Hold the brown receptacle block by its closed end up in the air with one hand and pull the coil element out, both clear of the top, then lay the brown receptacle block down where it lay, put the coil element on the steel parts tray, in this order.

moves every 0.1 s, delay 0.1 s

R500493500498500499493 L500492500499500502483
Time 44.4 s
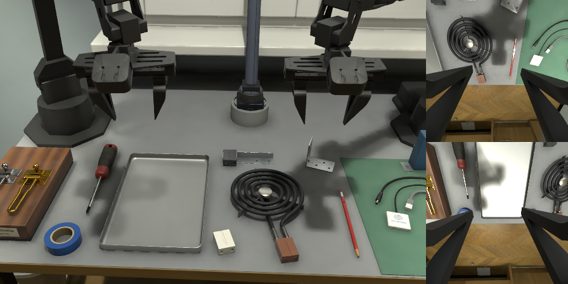C534 R467587395499600501600501496066 L548590397501600501600499495066

R505495504498499499500 L498493495498500502500
R511497510498497499500 L495495487498499502500
R525502519497493499500 L489502474496497502500
R540506528497488499500 L483510459495494503500
R554507532496483498500 L478519450494492503500
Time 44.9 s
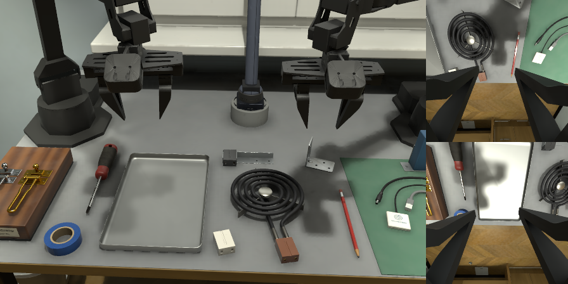C534 R473589399499600500600501501059 L545593392501600499600499497049

R562509533495479498500 L476524446493491504500
R564512530495477498500 L476529447492491503500
R564513526494476497500 L476532450492491503500
R562515522494475497500 L478536454492491503500
R560517519494475496500 L479540458492491503500
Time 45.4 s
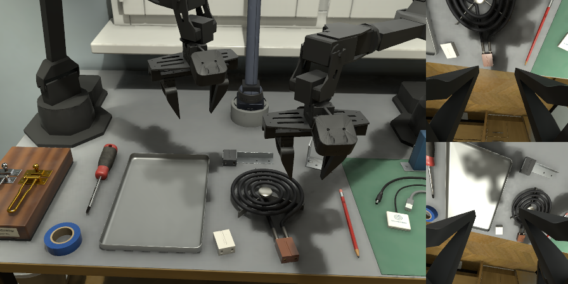C534 R497596412501600495595501532059 L536607373500600492600501509049

R558519516495475496500 L484542465493493502500
R556521513495475496500 L489542474495494501500
R553523510495475496500 L494534483
R552524506495475496500 L496522489
R550526502496475495500 L497511493
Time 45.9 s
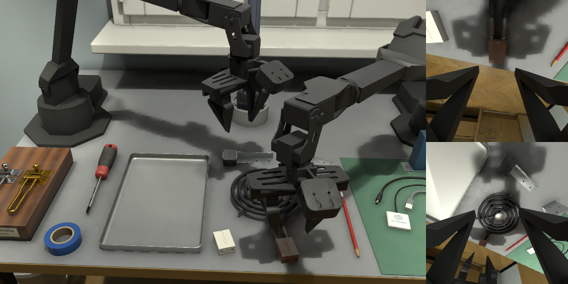C534 R518608418506599492577501564059 L532625364501599487599502516049

R547529498496475495500
R541530491497478495500 L500499497
R533531484498483495500
R523525481498489495500
R514517480
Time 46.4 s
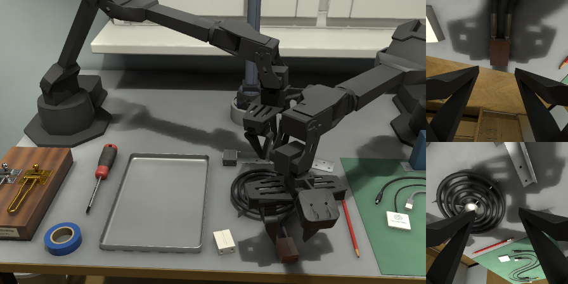C534 R532623415511599492555501584059 L532627363501599487599502516049

R509507484
hold
hold
hold
R505492498 L500494497498499501500
R505498500498500499500 L500490496497499502500
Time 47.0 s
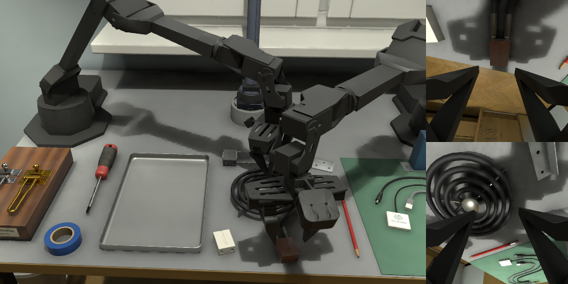C534 R533627412512599491554501584059 L532628363501599487599502516049

R505505502497500500500 L499489496497498503500
R506513503496500500500 L499496497
R507517504496499499500 L500505497497498503500
R505519503 L500511497498499502500
R503517501 L500510497
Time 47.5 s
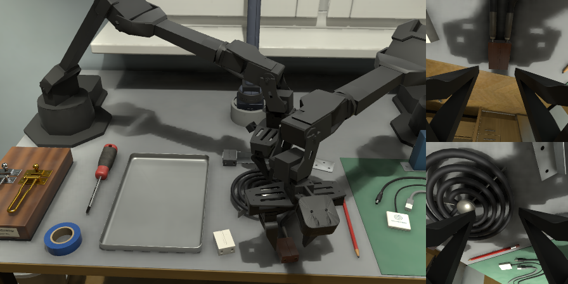C534 R534632413511599488554504584059 L532633363501599486598502518049

R502512499 L500506497
R502507499 L500504497
hold
L500497497
hold
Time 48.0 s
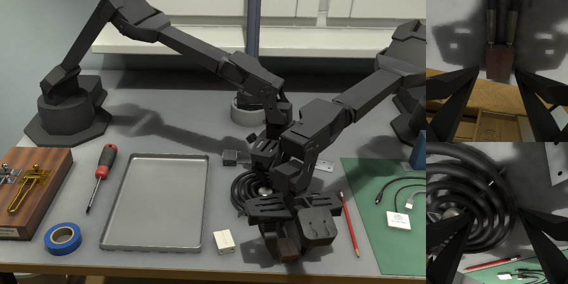C534 R534637413511599488554504584059 L532636363500599486598503518049

R502496499499500499460 L500496497499499500460
R502496499499500499460 L500495497499499501460
R502496499499500499460 L500495497499499501460
R502496500499500499460 L499492497499500501461
R502496500499500499490
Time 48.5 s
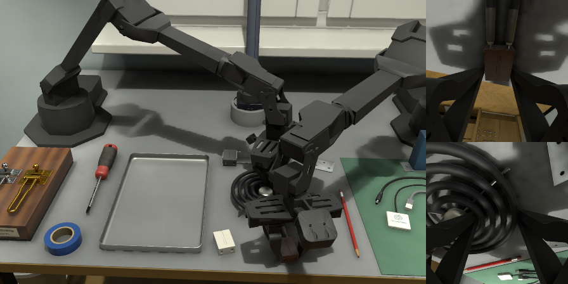C534 R534638413511599487554505584047 L532637363501599486598502518030

R502496500499500499490
R502496500499500499490
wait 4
R505476499498500497500 L497474495497500503500
R507457499497499495500 L497457495496499505500
R502442502498495496500 L500441498496495505500
R497431504498491495500 L506429501495491505500
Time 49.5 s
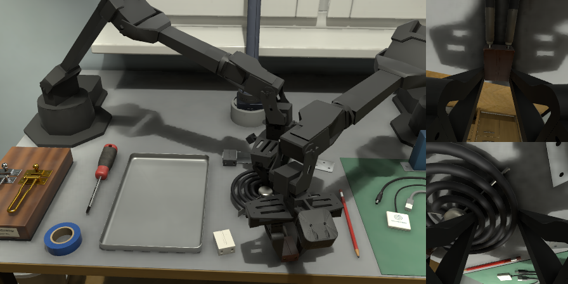C534 R534637413510599488553505585047 L533636364501599487598501519029

R491430506498485495500 L512429506496485504500
R486439507498480495500 L516439512497480504500
R483451509498477496500 L518452518498477503500
R482458509498476496500 L518460520498476503500
R482463508498476496500 L516464522498477503500
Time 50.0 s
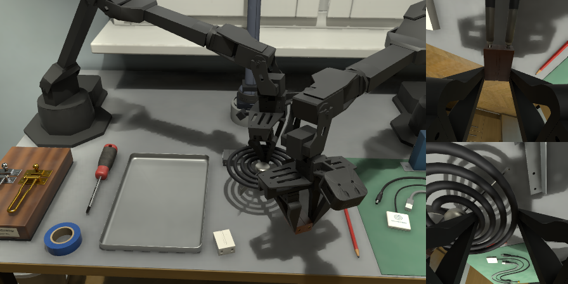C534 R528621416512599490531505595047 L539621368504599487590502543029

R482465506498476496500 L515467523498477504500
R483468505498476496500 L514470524498477504500
R483470504497476496500 L513472525498477504500
R483472503498476497500 L511474526498477504500
R483473502498476497500 L510476528498477504500
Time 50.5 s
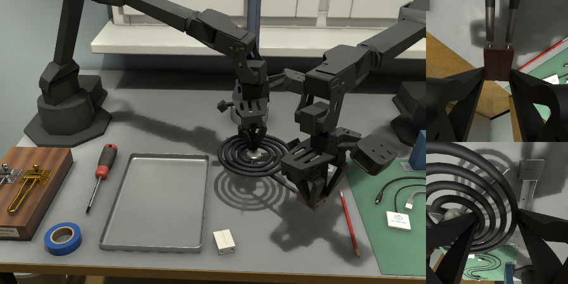C534 R520617418514599495498505600047 L546616377508599490571501571029

R483474501498476497500 L509478529498477504500
R484476501498475497500 L508479530499477505500
R485477500498476497500 L508480531499477505500
R487478499498476497500 L507481531499477504500
R488479498498476497500 L506482530499477504500
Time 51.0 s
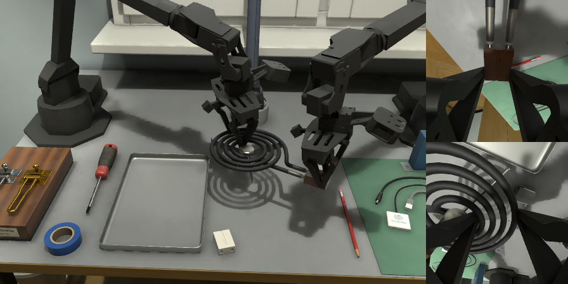C534 R512614418513599500464505593047 L551614389511599494543501590029

R490480497498477497500 L504484529499478504500
R493480497498481497500 L503484524499482504500
R495481498499487497500 L502485517499487503500
R491486499500495499500 L509488506499491501500
R486492499501501501500 L517491497499493499500
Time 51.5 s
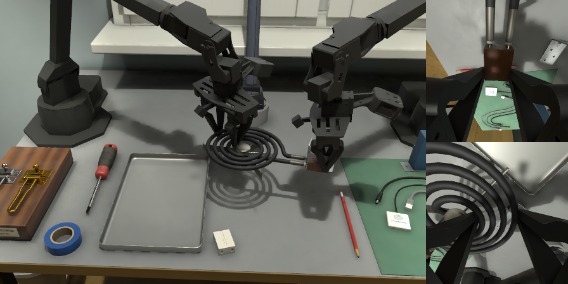C534 R508614417511599504441503581047 L553614398512599498518500598029

R480496498502506504500 L525494490499494497500
R474499495503510506500 L532495482499493495500
R470500491503513507500 L538495475499492494500
R469500489503515507500 L541494471499491494500
R469501487502516507500 L541493469498490494500
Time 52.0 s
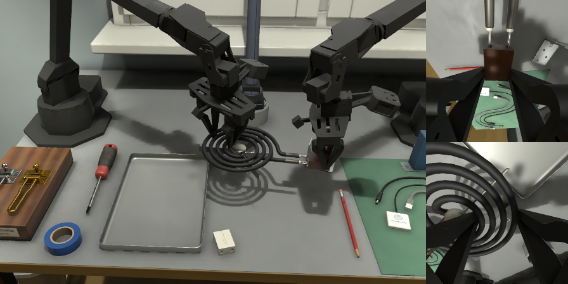C534 R504616419506600507440497580047 L556616401516599501516497599029

R479496488501510504500 L530492478498492497500
R490494497500504501500 L514492494499498499500
R494494501500502501500 L508491499499499500500
R494494500500502500500 L508490497499499500500
R494493498499502500500 L508490496
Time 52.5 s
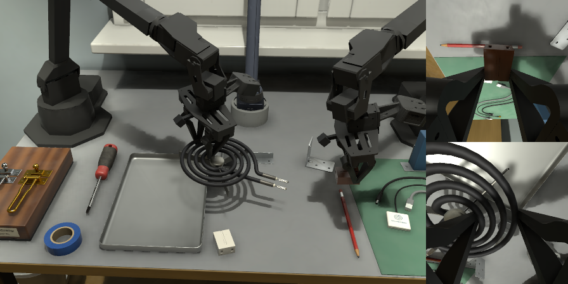C534 R496619416498599511453490588047 L567618394523597503507495600029

hold
L504489497498499501500
R500490498
hold
R501489499499501498500 L499489497498500502500
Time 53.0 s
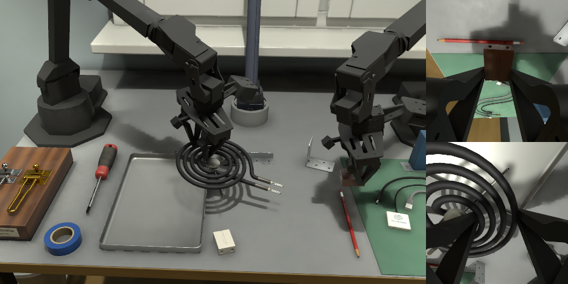C534 R494620416497599511454489588047 L568618393525597504506495600029

R502485499498503497500 L493491494498503503500
R502481499497507495500 L486494489497508503500
R502479498497512494500 L476496481497514503500
R500477498496517493500 L470499475497519503500
R498478498496520493500 L466499473497523504500
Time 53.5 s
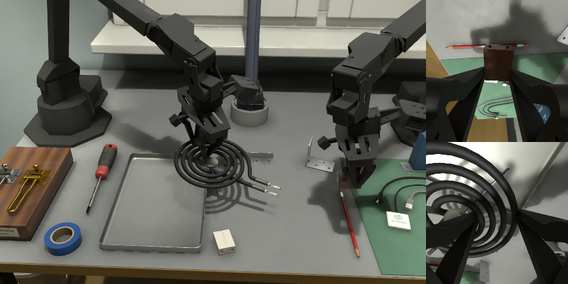C534 R494619416499599511464490593047 L564618389523597500518496598029

R496481498496521493500 L466498473496524504500
R495483499496521494500 L468498474496524504500
R494484498495521494500 L469498475496524504500
R493485498495522494500 L470498477497525504500
R493486497495521495500 L472498477497524504500
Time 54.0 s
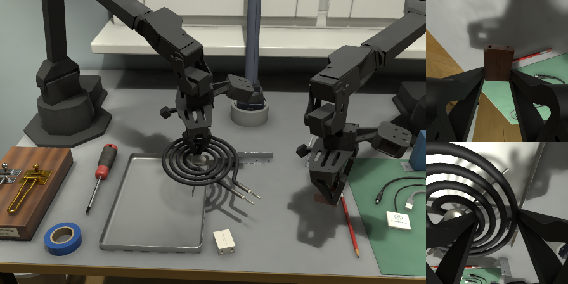C534 R491618417505600507494493600047 L553620380518598491551498586029

R493487497495521495500 L473498478498524504500
R493488497495521495500 L474499478498524504500
R493488498494521495500 L475499478498524504500
R493489498494521495500 L476500478498523505500
R493490498494521496500 L477501478498523505500
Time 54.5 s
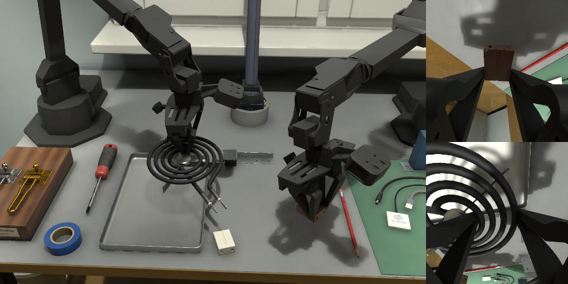C534 R488618417508600501525497597047 L543623373512598486578500563029

R494491499495521496500 L478501478498523504500
R494492499495520496500 L478503479499523504500
R495494499495520496500 L478505480499523504500
R495495499494520497500 L479507481499522504500
R495497499494520497500 L481509482499520504500
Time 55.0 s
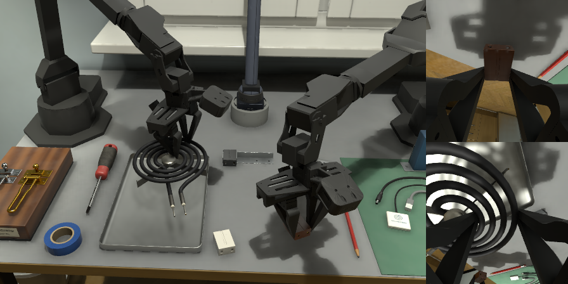C534 R484621417507600495554500584047 L536628366504599485594501533029

R496500499495518498500 L484511485499515504500
R497503498496515498500 L487513487499510504500
R499504498497510499500 L492513491499505503500
R500504498498506499500 L496511495499503502520
R501503499 L498505496499501501500
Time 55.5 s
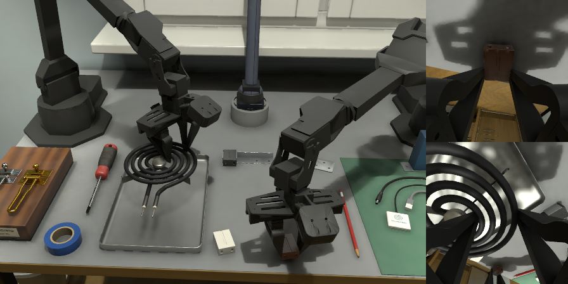C534 R482624417506599490570503571047 L532637363500599485598503518029

hold
hold
hold
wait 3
R503501500498500499500 L497477496498500503500
R503507501 L497460496497500504517
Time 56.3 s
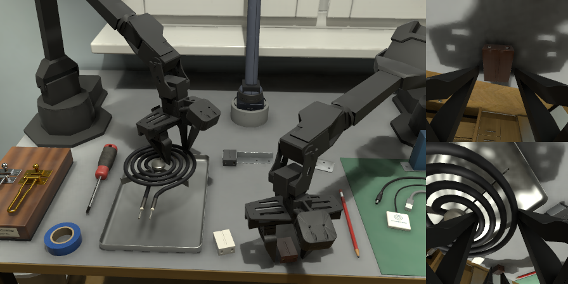C534 R482625417505599490571503571047 L532638363500599485598502518049

R503515502499501499500 L501445499
R503521502 L506431504
R502523501 L512423510496500505500
R502521500499500500500 L519427517
R502515500 L519438517498500503500
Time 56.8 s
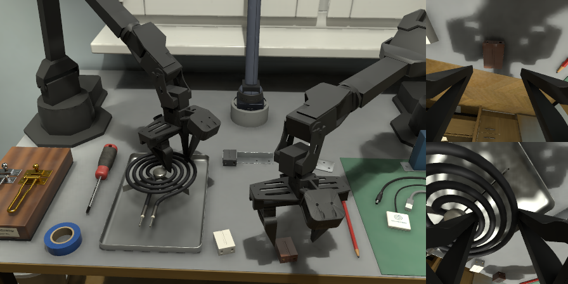C534 R482633418505599490572503569047 L535624365500599485598503518066

R502509499499500499510 L514449514
R502503499499499499509 L508463509
hold
hold
hold
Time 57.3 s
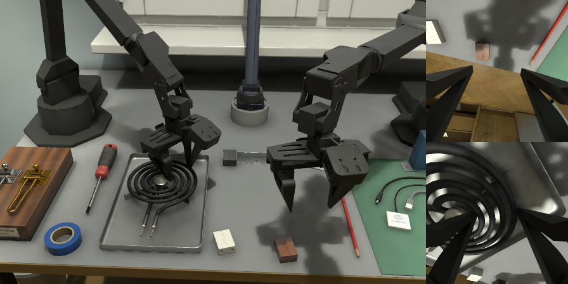C534 R483636418505599490572503570056 L540615370500599486598503518066

L499479501
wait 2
R503487498498500498500
R505475498
R505459499498500497500
R504445500497500496510
R500436503
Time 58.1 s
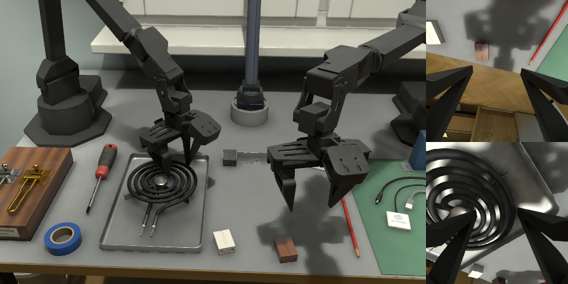C534 R482630418504599490572504569056 L540615370500599486598503518066

R495436506
R494443506
R496455505
R499469503
R502479501
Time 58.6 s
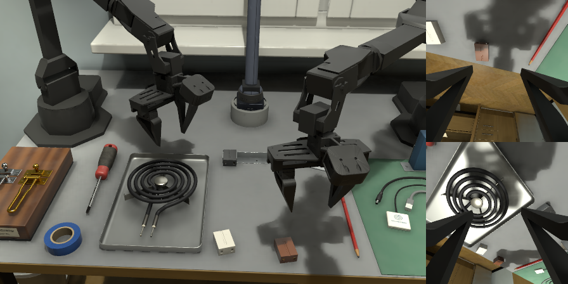C534 R479613421505599489572504569066 L540615370500599486598503518066

hold
hold
hold
hold
hold
